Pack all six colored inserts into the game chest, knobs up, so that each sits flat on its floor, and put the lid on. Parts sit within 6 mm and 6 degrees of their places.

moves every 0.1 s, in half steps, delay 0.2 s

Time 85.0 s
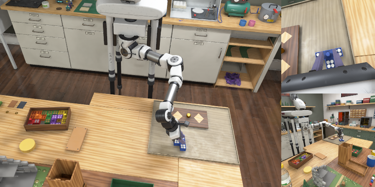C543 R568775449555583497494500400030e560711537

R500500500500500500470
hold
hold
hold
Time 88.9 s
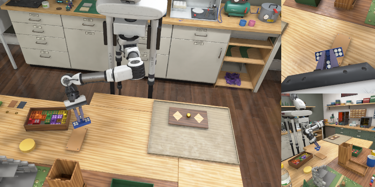C543 R421757470522583449408500460013e498699507

R383500515500524500500
R383500515499524501500
R384502516499522501500
R384504516500520500500
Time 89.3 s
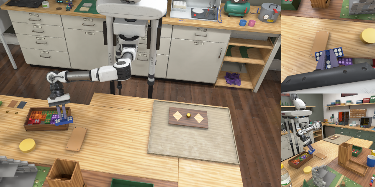C543 R396757473513583446403500478013e479701508

R387506516500518500500
R401508513499516501500
R421510510499512501500
R448512505499508501500
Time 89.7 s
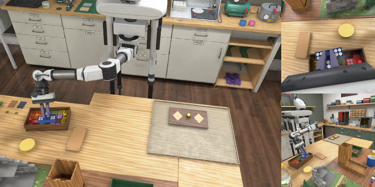C543 R373759477506583444400500491013e461704512

R469512503
R487508502501502501500
hold
hold
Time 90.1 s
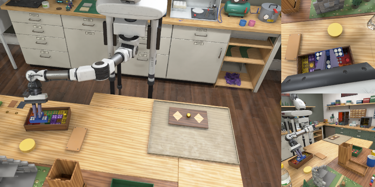C543 R365761478503583444400500494013e454706514

hold
hold
R499506499500502500500
R499512499
R500518497
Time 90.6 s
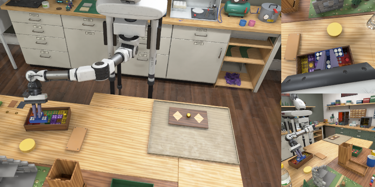C543 R365761478502583445400500495013e454706514

R500520500
R500526500
R500532500
R500532500
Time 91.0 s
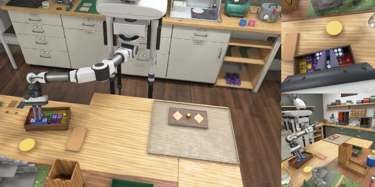C543 R365766478502583445400500495013e454709513

R499528501
R499526501
R500526500
R500524500
